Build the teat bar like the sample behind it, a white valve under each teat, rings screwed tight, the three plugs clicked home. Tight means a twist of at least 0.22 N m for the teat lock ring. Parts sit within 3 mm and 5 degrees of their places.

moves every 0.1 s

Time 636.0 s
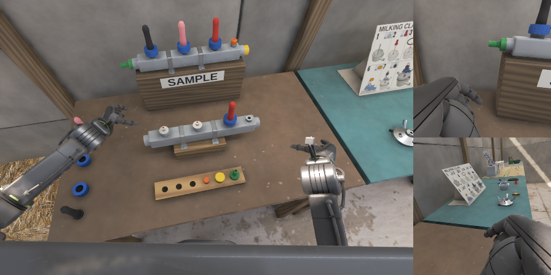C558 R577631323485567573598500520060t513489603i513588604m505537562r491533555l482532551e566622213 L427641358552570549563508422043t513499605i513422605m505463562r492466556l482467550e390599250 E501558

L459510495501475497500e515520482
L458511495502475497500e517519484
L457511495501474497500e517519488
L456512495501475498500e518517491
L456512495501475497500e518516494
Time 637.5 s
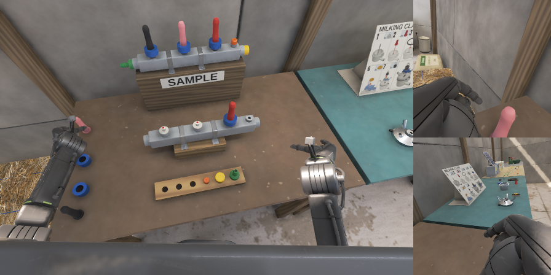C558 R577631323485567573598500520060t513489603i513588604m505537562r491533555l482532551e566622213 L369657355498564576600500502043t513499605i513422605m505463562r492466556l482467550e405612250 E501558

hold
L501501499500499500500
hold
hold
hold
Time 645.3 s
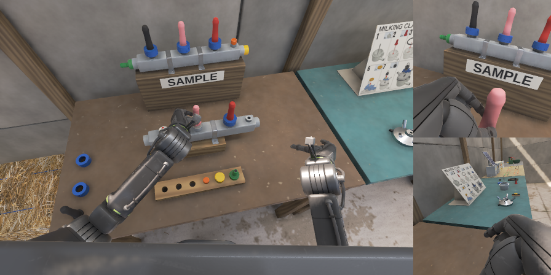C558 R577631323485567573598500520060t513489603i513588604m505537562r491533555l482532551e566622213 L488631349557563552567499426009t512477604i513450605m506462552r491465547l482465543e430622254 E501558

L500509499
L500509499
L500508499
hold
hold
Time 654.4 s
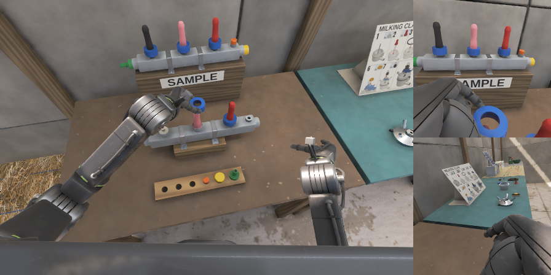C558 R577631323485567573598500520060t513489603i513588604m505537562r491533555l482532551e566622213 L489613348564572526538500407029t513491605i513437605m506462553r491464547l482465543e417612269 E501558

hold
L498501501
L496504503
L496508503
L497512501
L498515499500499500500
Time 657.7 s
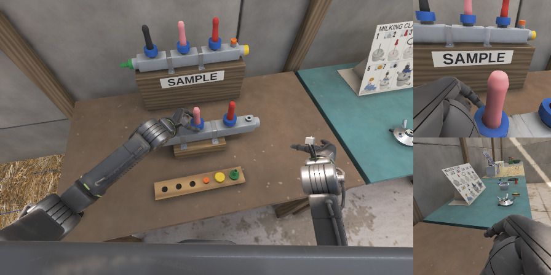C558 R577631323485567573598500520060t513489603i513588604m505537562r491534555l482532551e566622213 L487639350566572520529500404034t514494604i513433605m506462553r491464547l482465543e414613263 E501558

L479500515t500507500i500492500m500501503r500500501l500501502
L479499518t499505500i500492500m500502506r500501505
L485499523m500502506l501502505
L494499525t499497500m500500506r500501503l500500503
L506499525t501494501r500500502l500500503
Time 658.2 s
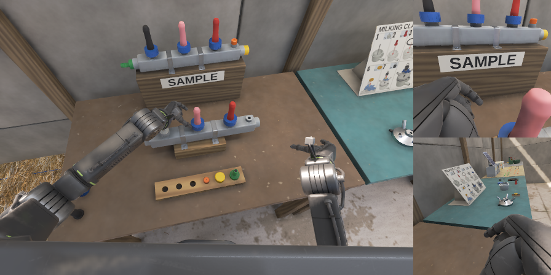C558 R578631324485567573598500520060t513489603i513588604m505537562r491534555l482532551e566622214 L481640359565574519528499404049t507506603i513425605m506464560r491466552l482466547e411609269 E501558

L513500524t504492501r500500502
L508501524t509489502m500500501
L497501519t515488503r500500502l501500501
L484501496t518491502
L475499469t505498500m500500501
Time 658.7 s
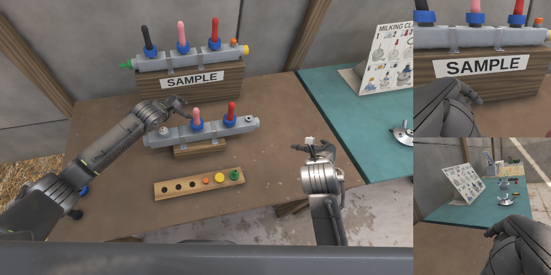C558 R577631323485567572598500520060t513489603i513588604m505537562r491534555l482532551e565622213 L479640363565574518528499404038t516494605i513425605m506463562r491466555l482466549e413607272 E501558

L488498448t499501500r500501501l500501501e474506463
L509498444t496503500
L528499464500500500500
L534500489
L521500506
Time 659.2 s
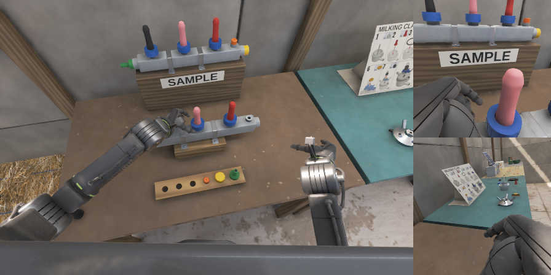C558 R577631323485567573598500520060t513489603i513588604m505537562r491533555l482532551e566622214 L485640350564574519529500404040t513497605i513425605m506463563r491467556l482467550e411611263 E501558

L503500512
L489499513
L483499516
L487499521t500496500
L495499525t501494500
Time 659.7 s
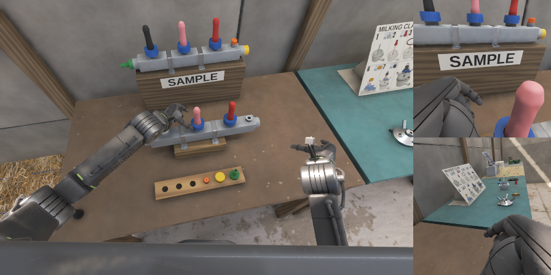C558 R578631324485567573598500520060t513489603i513588604m505537562r491533555l482532551e566622214 L481640357565574519528500404046t510503604i513425605m506463563r491467556l482467550e411610267 E501558

L506499526t502492501
L514500524t505491501
L509501523t510490501
L497501518t515491502
L482500494t512497501e483495493
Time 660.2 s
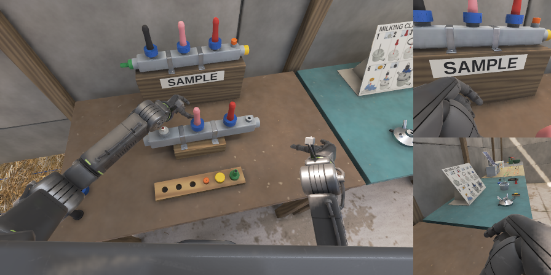C558 R577631323485567573598500520060t513489603i513588604m505537562r491533555l482532551e565622213 L481640365565574518528499404036t515493604i513425605m506463563r491467556l482467550e415607273 E501558

L473499467t501502500
L487499448t497504500
L509499445t496505500
L528499465
L535499489
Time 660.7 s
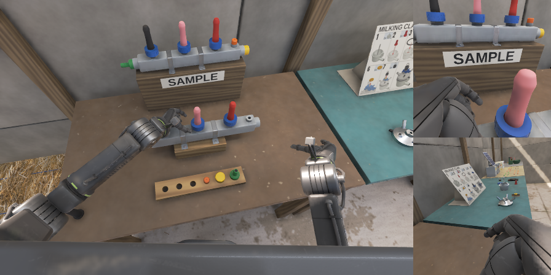C558 R578631323485567573598500520060t513489603i513588604m505537562r491533555l482532551e566622214 L482640350564574519529500404040t513497605i513425605m506463563r491467556l482467550e409610263 E501558

L521500505
L503500511
L488500513
L483499516
L487499521t500496500
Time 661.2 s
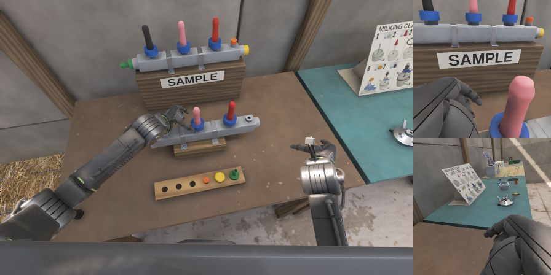C558 R577631323485567573598500520060t513489603i513588604m505537562r491533555l482532551e566622214 L482640355564574519528500404046t512502604i513425605m506463563r491467556l482467550e412610266 E501558

L495499525t500494500
L506499526t502492501e512494521
L514500524t505490501e517496521
L508501523t510489501
L497501518t515490502
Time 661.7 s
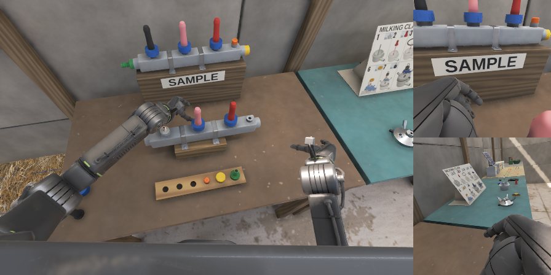C558 R578631323485567573598500520060t513489603i513588604m505537562r491533555l482532551e566622213 L483641364565574518528499404037t511494604i513425605m506463563r491467556l482467550e415608273 E501558

L482499495t511497501
L473498468t501503500
L487499448t498505500
L507499444t496505500
L516499459
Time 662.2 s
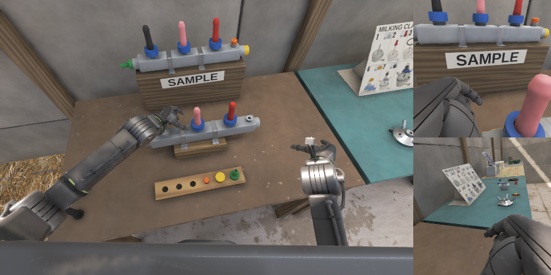C558 R578631323485567573598500520060t513489603i513588604m505537562r491533555l482532551e567622213 L479640351564574519529500404040t513496605i513425605m506463563r491467556l482467550e408609264 E501558

L514499477
hold
hold
hold
hold
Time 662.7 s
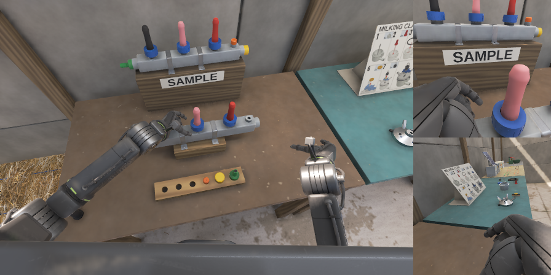C558 R577631323485567573598500520060t513489603i513588604m505537562r491533555l482532551e566622213 L481640347564574519529500404041t512497605i513425605m506463563r491467556l482467550e408611260 E501558

hold
hold
L501500499
hold
L500500498
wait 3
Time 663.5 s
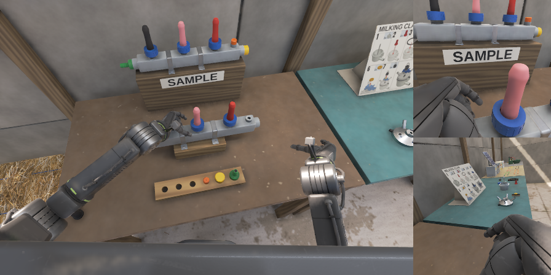C558 R577631323485567573598500520060t513489603i513588604m505537562r491533555l482532551e566622213 L481640347564574519529500404041t512497605i513425605m506463563r491467556l482467550e408611260 E501558

L512500505e509502510
L521500511
L516499514
L501499514
L489499514
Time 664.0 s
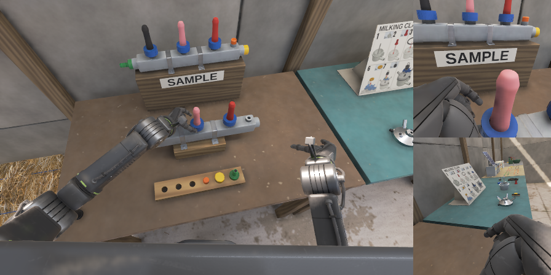C558 R577631323485567573598500520060t513489603i513588604m505537562r491533555l482532551e566622213 L484640351564574519528499404042t512498605i513425605m506463563r491467556l482467550e412611264 E501558

L484499516
L487499521
L495500525t501495500
L506500526t503493501
L514500524t506491501
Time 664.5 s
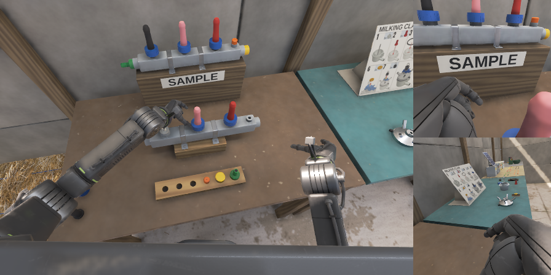C558 R578631324485567573598500520060t513489603i513588604m505537562r491533555l482532551e567622214 L482640361565574518528499404046t503502603i513425605m506463563r491467556l482467550e413608270 E501558

L508500522t510490501
L497501517t515491502
L482500494t512497501
L474499468t502502500e469498473
L488499448t498504500
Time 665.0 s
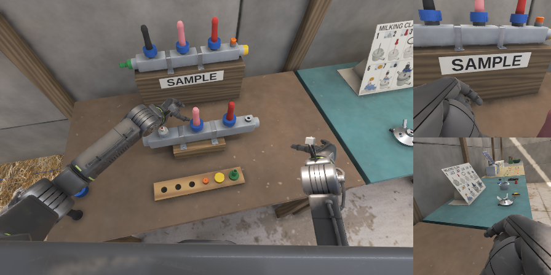C558 R577631323485567573598500520060t513489603i513588604m505537562r491533555l482532551e565622213 L477641359564574519529500404037t516493605i513425605m506463563r491467556l482467550e410607270 E501558

L510499445t496504500
L528499464
L534499488
L521500505
L502500512
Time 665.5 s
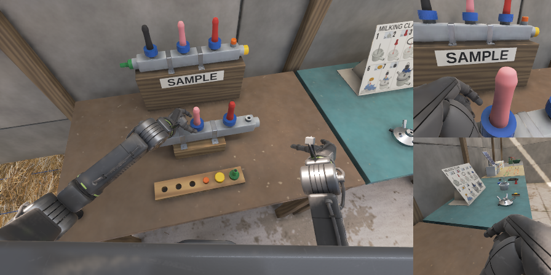C558 R577631323485567573598500520060t513489603i513588604m505537562r491533555l482532551e565622213 L485641351564574519529500404040t513497605i513425605m506463563r491467556l482467550e412612263 E501558

L488499514
L483499516
L487499521t500497500
L495499525t500495500
L506499525t502493501
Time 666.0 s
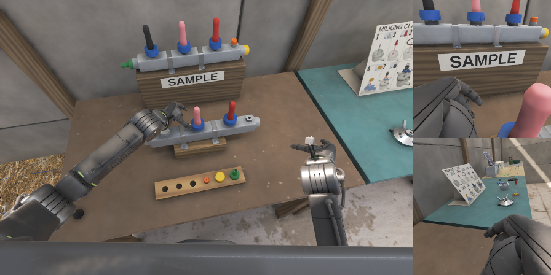C558 R578631324485567573598500520060t513489603i513588604m505537562r491533555l482532551e566622214 L481641359565574518528499404047t507503603i513425605m506463563r491467556l482467550e412609268 E501558

L514500524t505491501
L509501523t509489501
L498501518t515489502e503493512
L483500495t514495501
L473498468t503501500
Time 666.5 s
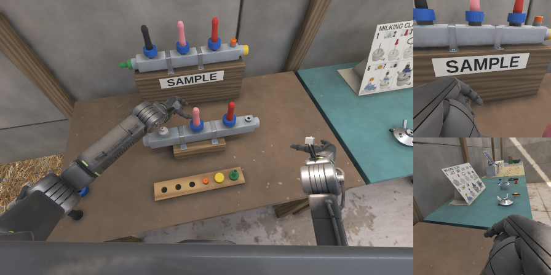C558 R577631323485567573598500520060t513489603i513588604m505537562r491534555l482532551e565622213 L479641363564574519528499404035t517492604i513425605m506463563r491467556l482467550e413607272 E501558

L487499448t498504500
L509499445t496505500
L528499465
L535500489
L521500505
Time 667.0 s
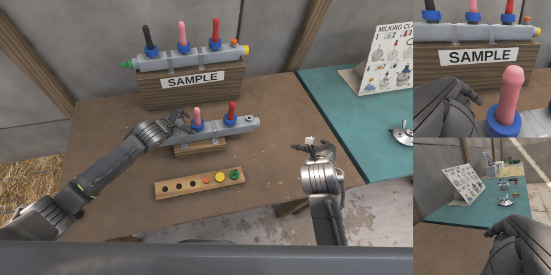C558 R577631323485567573598500520060t513489603i513588604m505537562r491533555l482532551e566622214 L485641350564574519529500404040t513497604i513425605m506463563r491467556l482467550e411612262 E501558

L502500511
L488499514
L483499516
L487499521e496490516
L495499525t500495501
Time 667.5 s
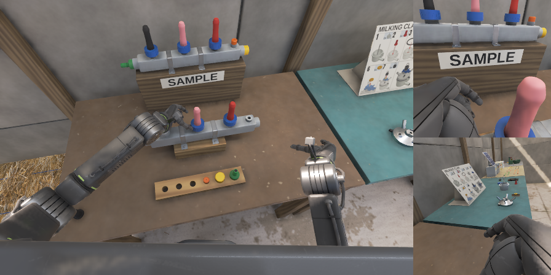C558 R578631324485567573598500520060t513489603i513588604m505537562r491533555l482532551e566622214 L481641356565574519528500404045t510502604i513425605m506463563r491467556l482467550e412610267 E501558

L507500525t502494501
L513500522t505492501
L502500513t510489502
L488500501t516488502
L485500479t515493501
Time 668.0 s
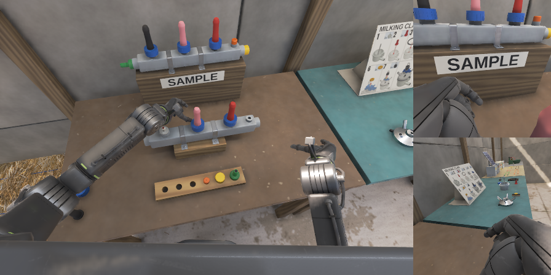C558 R577631323485567573598500520060t513489603i513588604m505537562r491534555l482532551e566622213 L480641362564574518528499404037t514493605i513425605m506463563r491467556l482467550e413608271 E501558

L489499460t504500500
L504499454500497500500t498504500
L518499460500494500500t496506500
L528499475500488500500e528523481
L530499489500484500500
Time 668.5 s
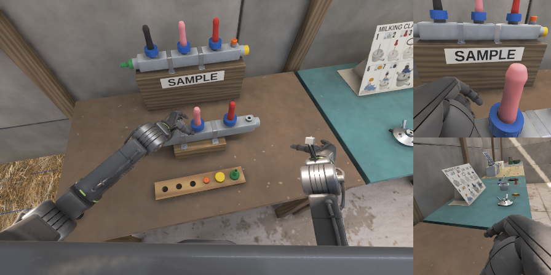C558 R578631323485567573598500520060t513489603i513588604m505537562r491534555l482532551e566622214 L484641348563574524536500407040t513496605i513425605m506463563r491467556l482467550e413613260 E501558

L522499496500487500500
L511499498500492500500
hold
L500499499
L500499499
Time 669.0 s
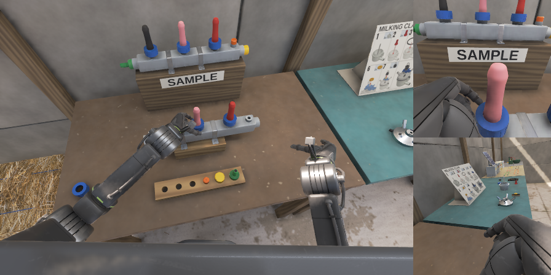C558 R577631323485567573598500520060t513489603i513588604m505537562r491533555l482532551e566622213 L488641348560574530545499411040t513497605i513425605m506463563r491467556l482467550e420618258 E501558

hold
L501499500t500495500i500505500
L503499501
L503500501i500505500
L503500501t500496500i500505500
